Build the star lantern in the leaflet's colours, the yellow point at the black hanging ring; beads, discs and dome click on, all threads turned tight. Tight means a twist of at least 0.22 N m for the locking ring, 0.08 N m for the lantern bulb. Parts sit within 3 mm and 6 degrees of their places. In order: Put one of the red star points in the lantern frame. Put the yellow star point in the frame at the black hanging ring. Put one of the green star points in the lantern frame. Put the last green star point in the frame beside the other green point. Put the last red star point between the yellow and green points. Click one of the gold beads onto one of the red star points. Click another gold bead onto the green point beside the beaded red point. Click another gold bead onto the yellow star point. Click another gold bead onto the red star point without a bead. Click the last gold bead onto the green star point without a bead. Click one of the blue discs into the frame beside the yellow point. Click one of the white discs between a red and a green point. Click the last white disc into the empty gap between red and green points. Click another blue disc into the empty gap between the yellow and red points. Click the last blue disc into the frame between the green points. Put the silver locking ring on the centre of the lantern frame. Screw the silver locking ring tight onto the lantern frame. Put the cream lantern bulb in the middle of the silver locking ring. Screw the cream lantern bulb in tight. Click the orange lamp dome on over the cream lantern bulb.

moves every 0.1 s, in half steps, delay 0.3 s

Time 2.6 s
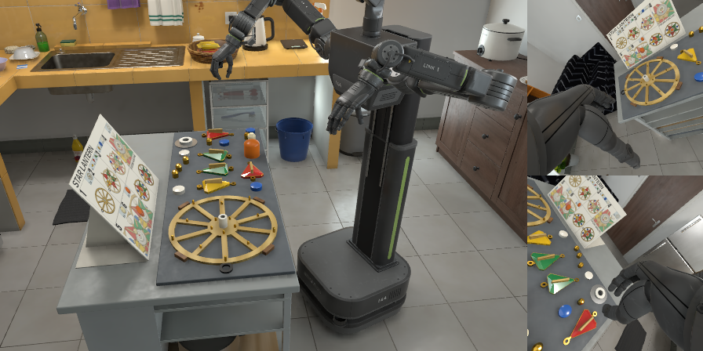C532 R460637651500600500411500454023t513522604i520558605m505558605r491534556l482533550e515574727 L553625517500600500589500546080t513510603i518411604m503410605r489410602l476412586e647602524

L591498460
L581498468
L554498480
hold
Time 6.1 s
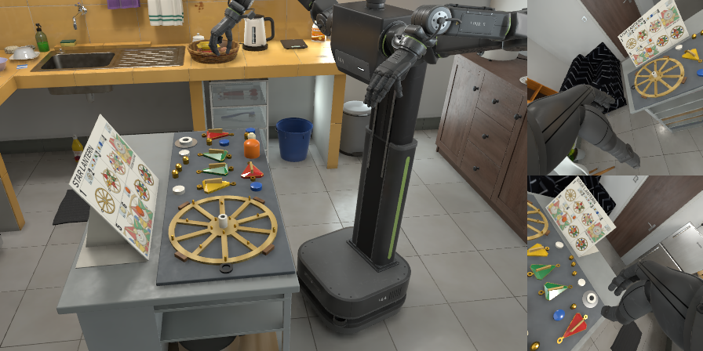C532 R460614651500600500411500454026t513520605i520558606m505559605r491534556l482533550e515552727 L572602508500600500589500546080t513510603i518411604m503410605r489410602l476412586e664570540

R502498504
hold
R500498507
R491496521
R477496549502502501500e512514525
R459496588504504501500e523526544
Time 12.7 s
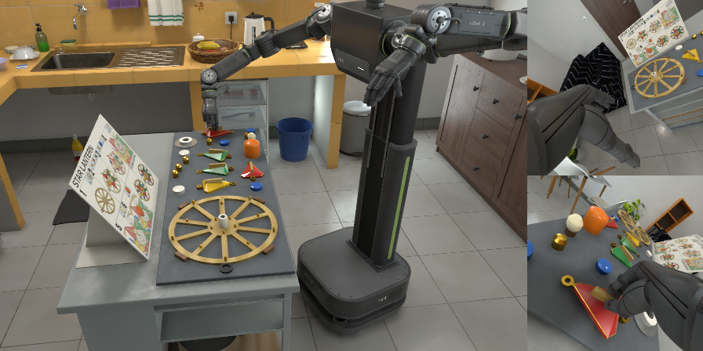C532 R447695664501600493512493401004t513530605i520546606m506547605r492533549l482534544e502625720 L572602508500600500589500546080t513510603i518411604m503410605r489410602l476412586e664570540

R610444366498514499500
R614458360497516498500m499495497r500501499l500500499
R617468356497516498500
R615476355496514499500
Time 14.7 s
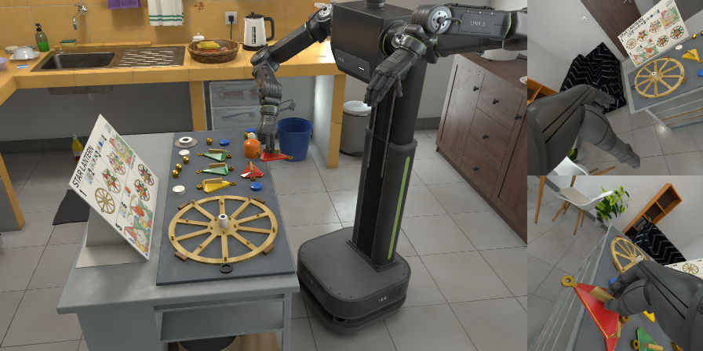C532 R504682590499600493486493401003t513530605i520546606m505547605r492536547l481535542e499637691 L572602508500600500589500546080t513510603i518411604m503410605r489410602l476412586e664570540

R500498500500502500500 B514522497
B519531496
B524539495
B528547493
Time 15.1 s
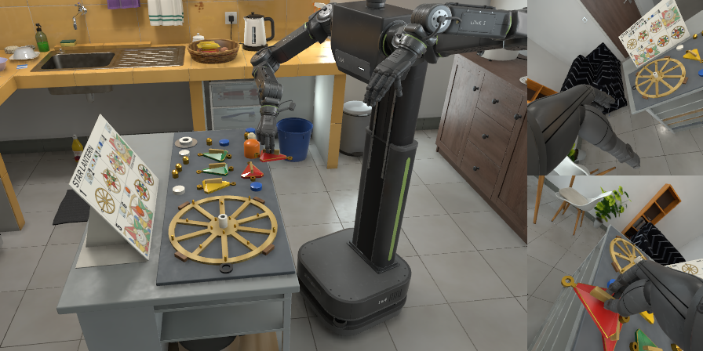C532 R503682588499600493486493401003t513530605i520546606m505547605r492536547l481535542e499637689 L572601506500600500589500546080t513510603i518411604m503410605r489410602l476412586e663570537

B532552492
B535557492
Rt504514495m500496498 B537559492
B538561491
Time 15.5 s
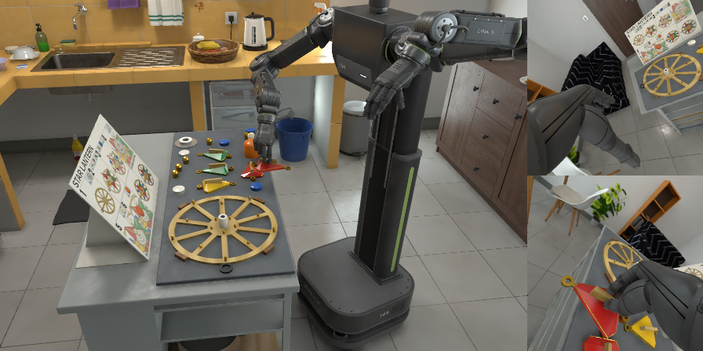C532 R501682570499600493484493402003t513530605i520546606m505547605r492536547l481535542e498637673 L568602486500600500590500544080t513510603i518411604m503410605r489410602l476412586e661570519

B538561491
B537560492
B534556492
B531551493
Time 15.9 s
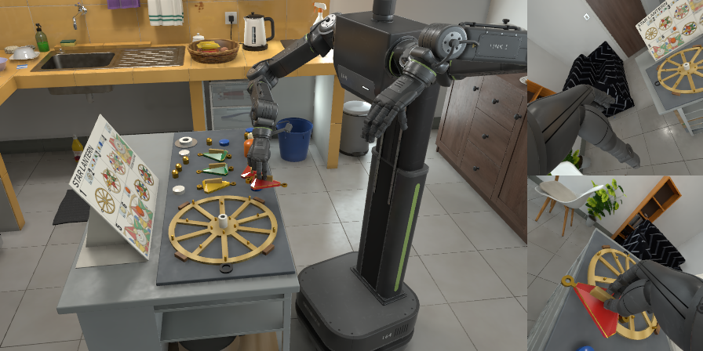C532 R497682543499600493481493402003t513531605i520546606m506547605r492536547l481535542e497637647 L561602458500600500591500542080t513510603i518411604m503410605r489410602l476412586e655570489

B528545494
B524539495
B519530495
B513521497
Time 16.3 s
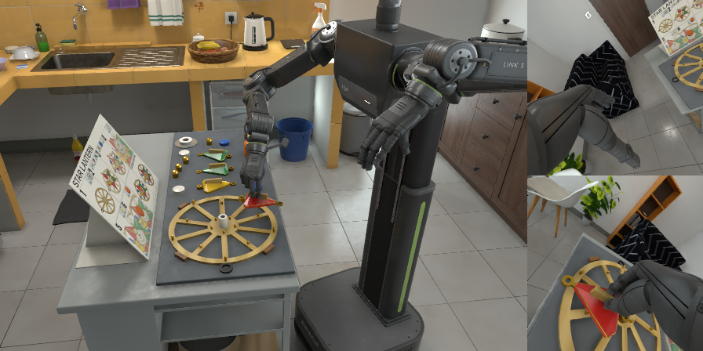C532 R493682519499600494479493402003t513531605i520546606m506547605r492536547l481535542e495637623 L556602432500600500592500540080t513510603i518411604m503410605r489410602l476412586e650570461

B507512498
hold
hold
hold
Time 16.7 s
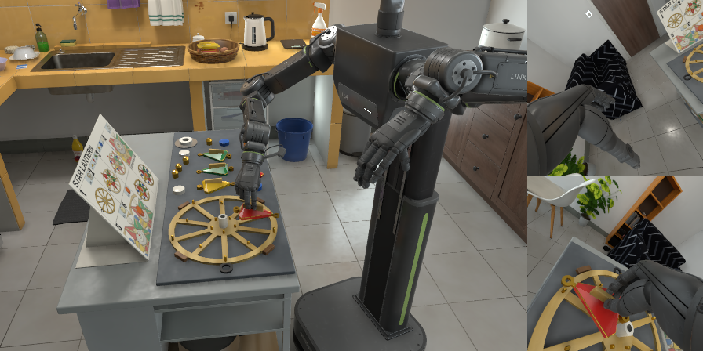C532 R490682507499600494478493403003t513531605i520546606m506547605r492536547l481535542e493637609 L552603419500600500592500539080t513510603i518411604m503410605r489410602l476412586e646570446

hold
hold
hold
hold
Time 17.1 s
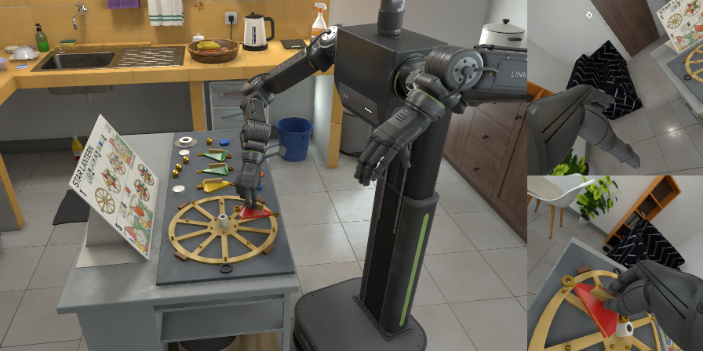C532 R490682508499600493478493403003t513531605i520546606m506547605r492536547l481535542e493637608 L552602420500600500592500539080t513510603i518411604m503410605r489410602l476412586e646570444

hold
hold
hold
hold
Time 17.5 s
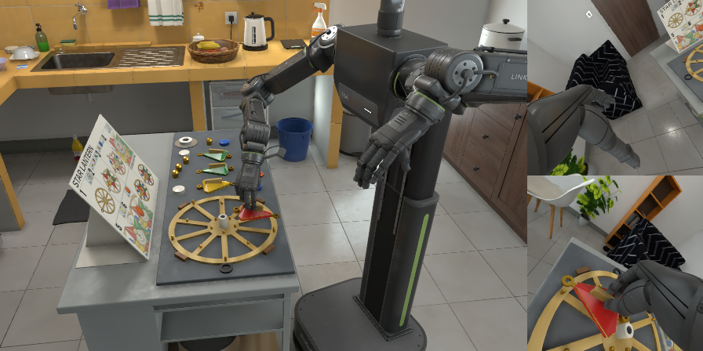C532 R490682507499600493478493403003t513531605i520546606m506547605r492536547l481535542e493637608 L552602419500600500592500539080t513510603i518411604m503410605r489410602l476412586e646570444

hold
R496512499500504500500
R489526498500506500500
R489540498500506500500
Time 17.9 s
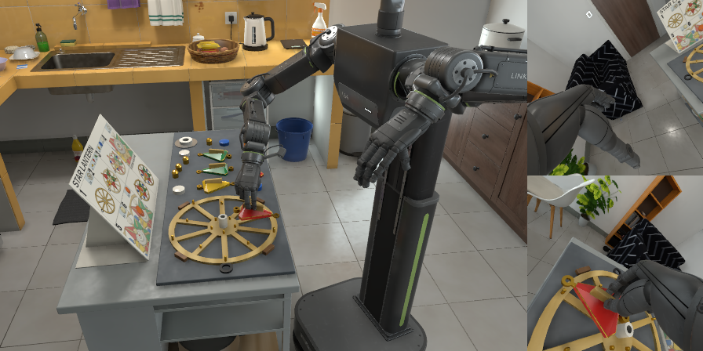C532 R490682507499600493478493403003t513531605i520546606m506547605r492536547l481535542e493637608 L552602419500600500592500539080t513510603i518411604m503410605r489410602l476412586e646570444

R494546498
R497536501
hold
hold
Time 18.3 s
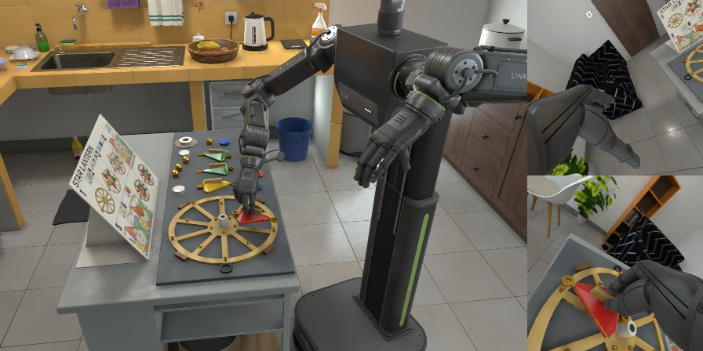C532 R489686506499600494476494403003t513531605i520546606m506547605r492536547l481535542e494638607 L552602419500600500592500539080t513510603i518411604m503410605r489410602l476412586e646570444

hold
hold
hold
hold
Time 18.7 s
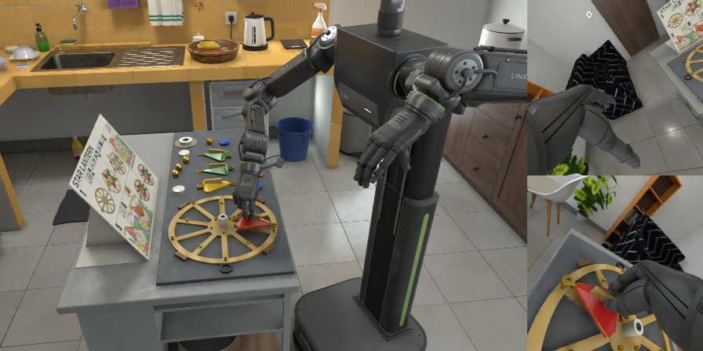C532 R489690506499600494475493403003t513531605i520546606m506547605r492536547l481535542e495640606 L552602419500600500592500539080t513510603i518411604m503410605r489410602l476412586e646570444

R501498503
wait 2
R501500503
R501502503
R501504503
R501508503
R502508504
R502510504
R502510504
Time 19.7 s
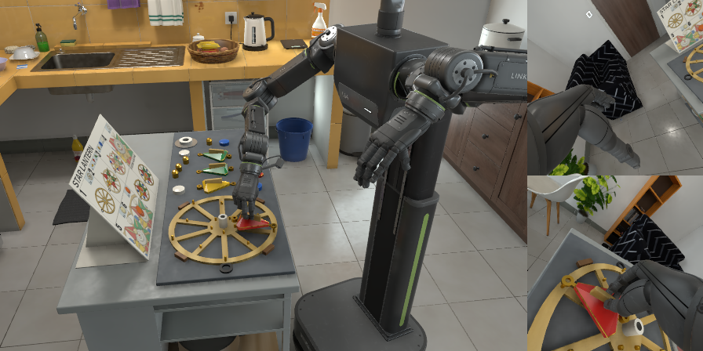C532 R488690506499600494475493403003t513531605i520546606m506547605r492536547l481535542e496640606 L552602419500600500592500539080t513510603i518411604m503410605r489410602l476412586e646570444

R502514501
R502514501
R502516501
R501516503
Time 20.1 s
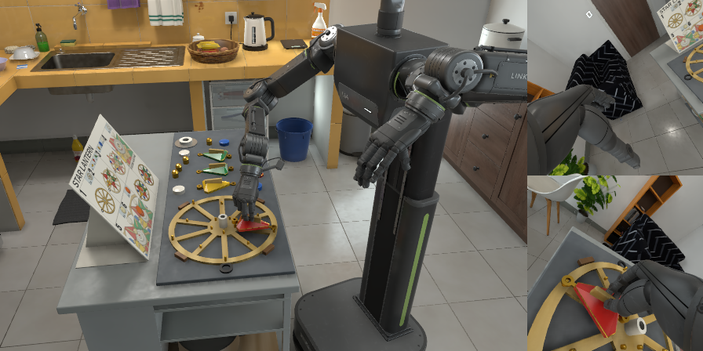C532 R489692506499600494475493403003t513531605i520546606m506547605r492536547l481535542e496641607 L552602419500600500592500539080t513510603i518411604m503410605r489410602l476412586e646570444

R501516503
hold
hold
hold
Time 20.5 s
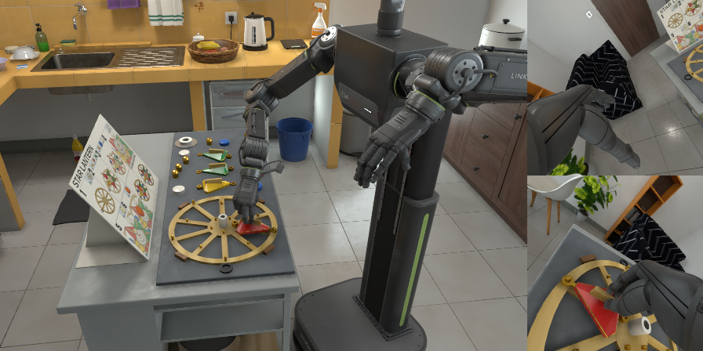C532 R488695506499600494475493403003t513531605i520546606m506547605r492536547l481535542e497642606 L552602419500600500592500539080t513510603i518411604m503410605r489410602l476412586e646570444

hold
Rt502511496i499494498m499497499
Rt501504499i500498499m500499500
Rt500499500i500501500m500501500
Rt500499500i499501500
Rt500498500i499502500m500502500
Rt500498500i499502500m500503500
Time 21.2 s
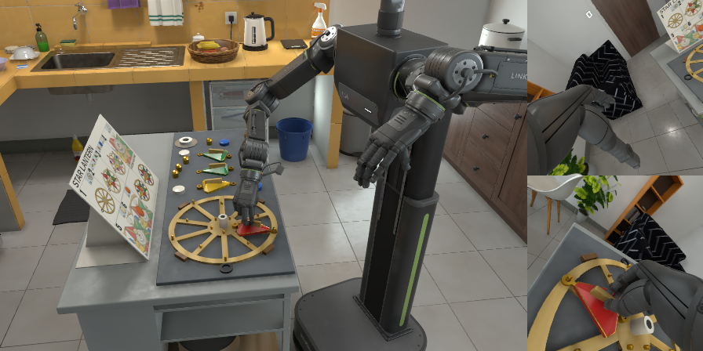C532 R488696506499600494475493403005t513530605i521547606m506548606r492536547l481535542e497642606 L552602419500600500592500539080t513510603i518411604m503410605r489410602l476412586e646570444

Rt500495500i500507500m500506500r500499501l500500501
Rt500491499i500511499m500510499r500498503l501498502
Rm500507500r500499505l500499503
Ri500505499l501498504
Rt500498500r500500502l500499505
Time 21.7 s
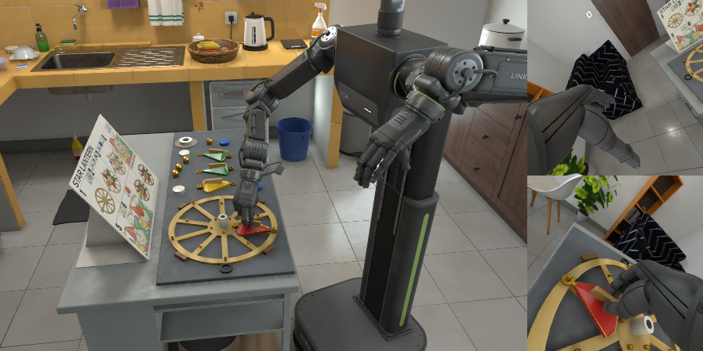C532 R488696506499600494475493403011t513527605i520550606m506552605r492536547l481535543e497642606 L552602419500600500592500539080t513510603i518411604m503410605r489410602l476412586e646570444

Rr500500503
hold
Rt500501500
R502494504r500500502l501500501
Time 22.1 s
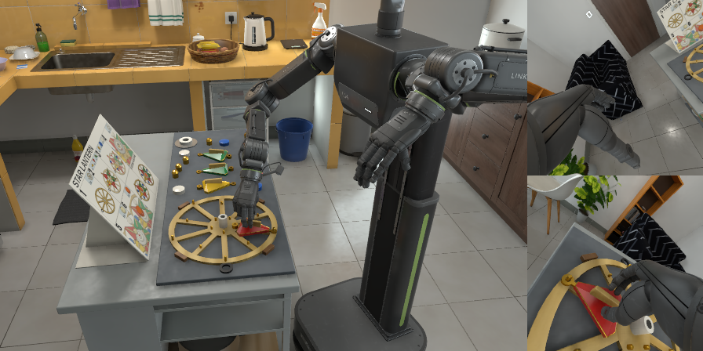C532 R488696506499600494475493403027t513519604i520559605m506559605r492534552l482532548e497642606 L552602419500600500592500539080t513510603i518411604m503410605r489410602l476412586e646570444

R502480504
R498462511
R480454542500492500500
R459456581500484500500
R439466621500474500500
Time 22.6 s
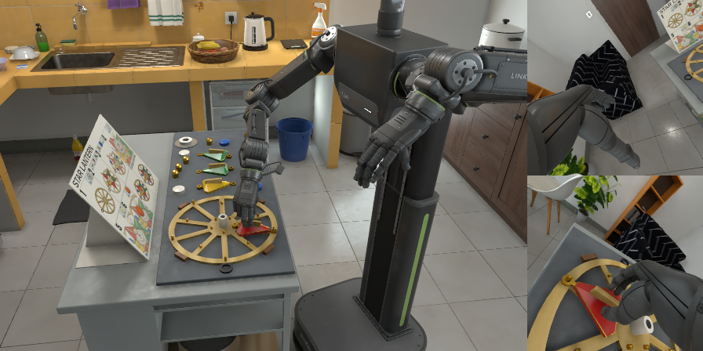C532 R489695506498600494475493403026t513520604i520559605m506559605r492534555l482532550e497642606 L552602419500600500592500539080t513510603i518411604m503410605r489410602l476412586e646570444

R426476645500468500500
R420486658498466499500
R416492663498466499500
R413496663498466499500
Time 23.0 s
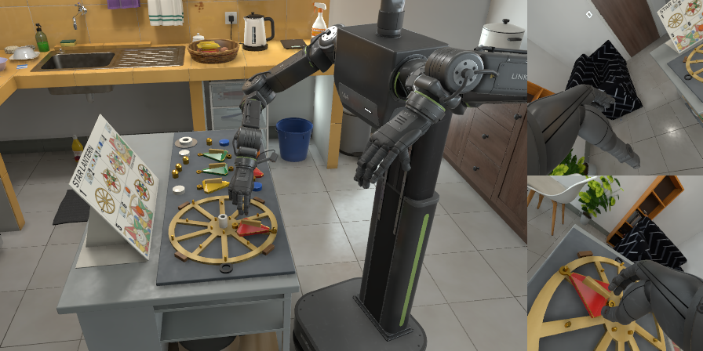C532 R484689515499600494482494402026t513520604i520559605m506559605r492534555l482532550e494635615 L552602419500600500592500539080t513510603i518411604m503410605r489410602l476412586e646570444

R415500662498466499500
R419506655498466499500
R427514643498468499500
R441520614500474500500
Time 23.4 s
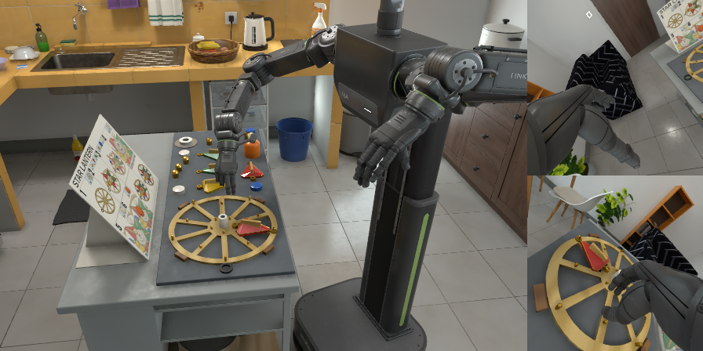C532 R472687539500600494500494400026t513520604i520559605m506559605r492534555l482532550e495623632 L552602420500600500592500539080t513510603i518411604m503410605r489410602l476412586e646570444

R459524583500482500500
R478518548
R491512525500494500500
hold
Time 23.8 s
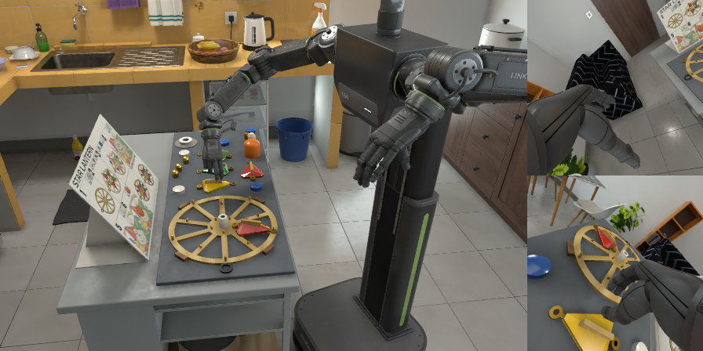C532 R460689561502600493516493402026t513520604i520559605m506559605r492534555l482532550e498621639 L552602420500600500592500539080t513510603i518411604m503410605r489410602l476412586e646570444

R499500504
hold
hold
R494498498e491496492
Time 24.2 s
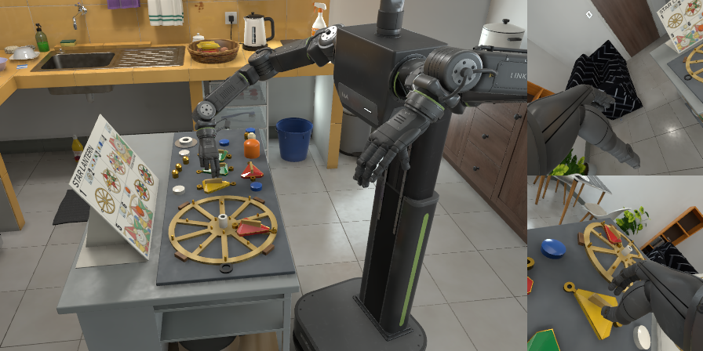C532 R457692567502600493521493403026t513520604i520559605m506559605r492534555l482532550e499622639 L552602420500600500592500539080t513510603i518411604m503410605r489410602l476412586e646570444

R487498494
R487498494
R492500497
hold
hold
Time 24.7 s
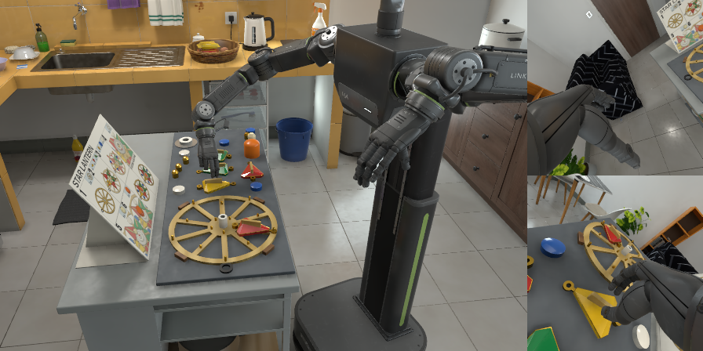C532 R456691567502600493521493403026t513520604i520559605m506559605r492534555l482532550e498622638 L552602420500600500592500539080t513510603i518411604m503410605r489410602l476412586e646570444

hold
R502512501500498500500t500504500i500496500m500495500
R502524501501498503500
R502534501t500504500i500495500m500495500
R501536503t500504500i500495500m500495500
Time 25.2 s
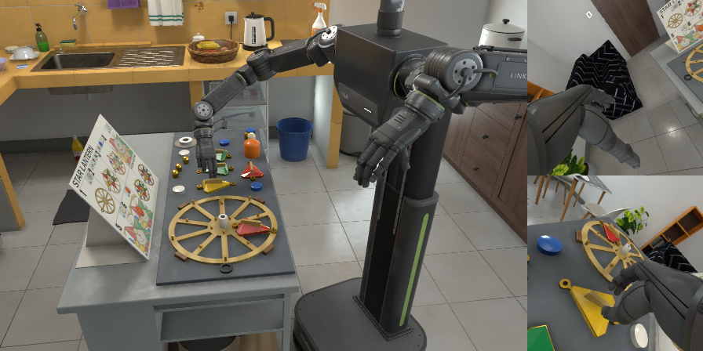C532 R455692567502600493521493403026t513520604i520559605m506559605r492534555l482532550e497622637 L552602420500600500592500539080t513510603i518411604m503410605r489410602l476412586e646570444

R502528504i500495500m500495500
Rt500504500i500495500m500495500
Rt500504500i500495500m500494500
Rt500504500i500495500m500494500
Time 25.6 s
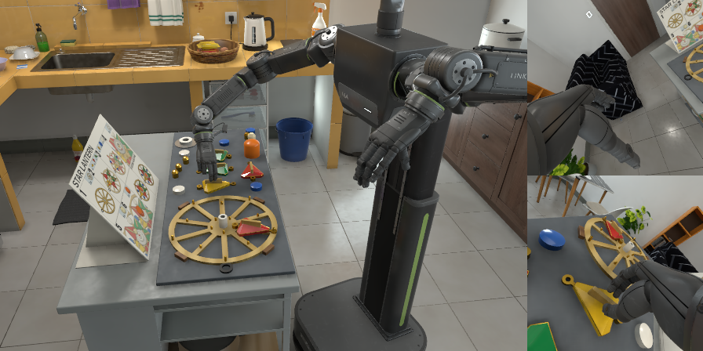C532 R455696567501600493522493403016t513525604i520553605m506553605r492534555l482532550e498624635 L552602420500600500592500539080t513510603i518411604m503410605r489410602l476412586e646570444

R502500501t500504500i500495500m500494500
Rt500499500i500496500m499500499
Rt500505498i499498499m499497498
Rt501510497i499497498m499495497r500500498l500500498
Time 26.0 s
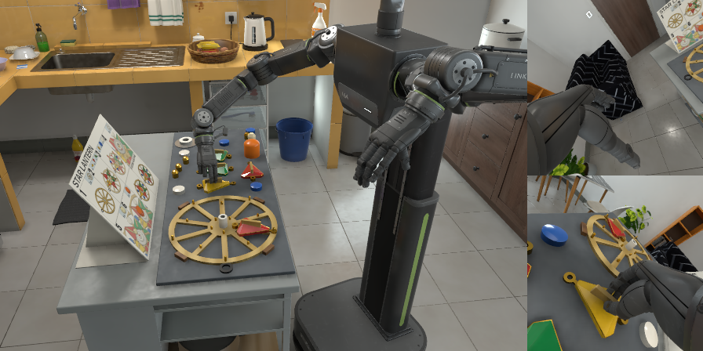C532 R455698567501600493522493403006t513529605i520548606m506547606r492534555l482532550e498625635 L552602420500600500592500539080t513510603i518411604m503410605r489410602l476412586e646570444

Rt501514495i498496497m500493497
Ri499495498r500500498l501500498
Rt501512496r500500498l501500498
Ri499494498r500500498
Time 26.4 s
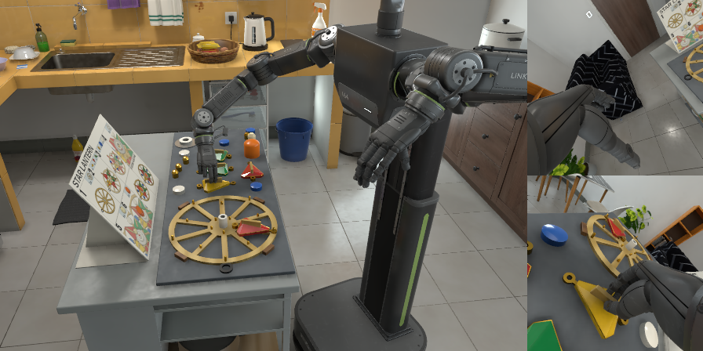C532 R455698567501600493522493403004t513529604i520546605m505546605r492534554l482532549e498625635 L552602420500600500592500539080t513510603i518411604m503410605r489410602l476412586e646570444

Rr500500498l500500498
hold
R502496501r499500498l500500498
R502480501
R502460497500502500500
R506434480500512500500r500501498l500501499
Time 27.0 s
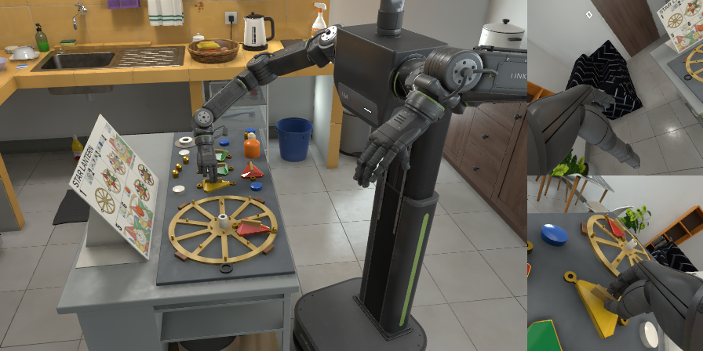C532 R455698567501600493522493403004t513530604i520546605m506546605r492534551l483532546e498625635 L552602420500600500592500539080t513510603i518411604m503410605r489410602l476412586e646570444

R510416456500526500500
R520420420500552500500
R527432383500574500500e480466494
R535452360498586499500r500501499l500501499e475490469
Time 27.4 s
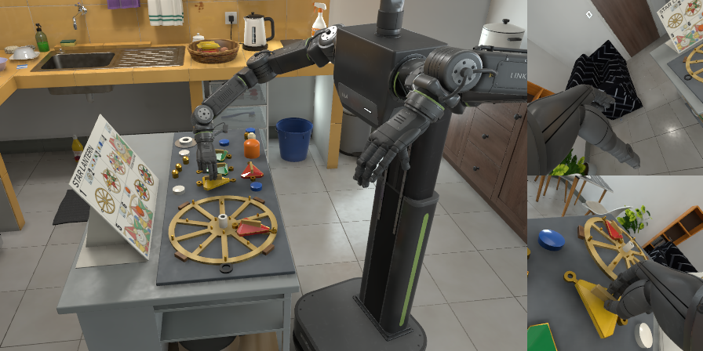C532 R455694566501600493521494402004t513530604i520546605m506546606r491534549l482533545e498623636 L552602420500600500592500539080t513510603i518411604m503410605r489410602l476412586e646570444

R538462348496592499500e473520444
R538472341494594501500
R536480337495598504500
R533486337494602506500
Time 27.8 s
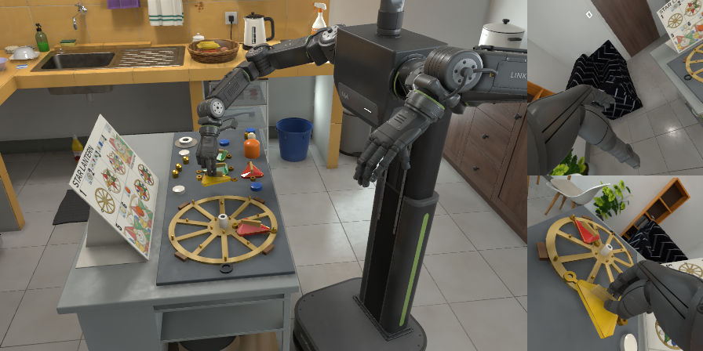C532 R458683552499600496489496401004t513530604i520546605m506546605r492535548l482534544e496618637 L552602420500600500592500539080t513510603i518411604m503410605r489410602l476412586e646570444

R532492339494604506500
R532498346494600506500
R533506352497594505500e513556300
R538518360499586502500e482470291
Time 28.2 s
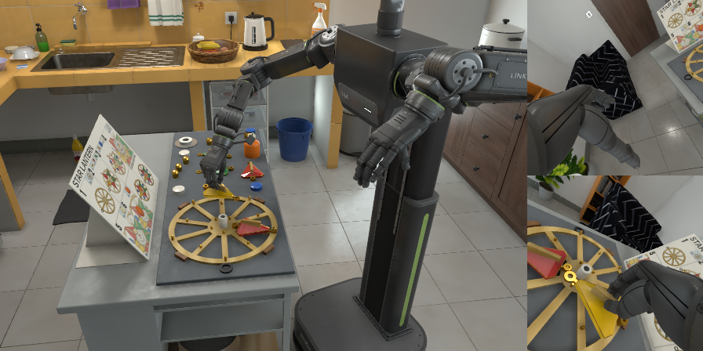C532 R463680528497600497444496417004t513530604i520546605m506546606r492536548l482534543e492628622 L552602420500600500592500539080t513510603i518411604m503410605r489410602l476412586e646570444

R534532369501582503500e468400280
R521542399501568503500e477382307
R505546441501548506500e497418364
R497536476e508462426
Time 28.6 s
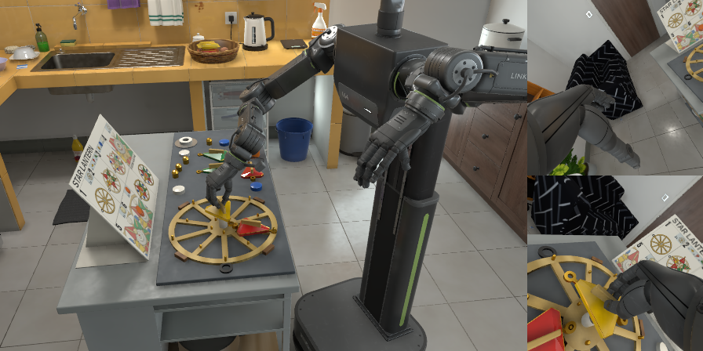C532 R468681504495600497411494455004t513530604i520546605m506546606r492536548l482534543e493638593 L552602419500600500592500539080t513510603i518411604m503410605r489410602l476412586e646570444

R498524496e508490467
hold
hold
hold
